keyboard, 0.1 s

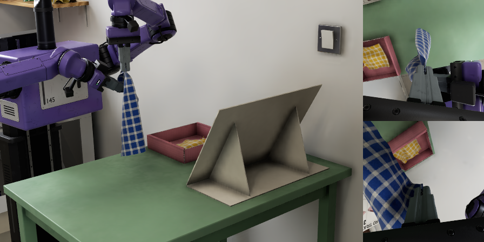R -210 419 1809, 65 50 57, -47 -32 82, 2. L -180 347 1760, 0 100 0, -96 0 -26, 2. Base. Camera 685, -1 28 96, 100 3 0

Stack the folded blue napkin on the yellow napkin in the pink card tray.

R> r1 s1 x2 L> d1 s1 q1 x2
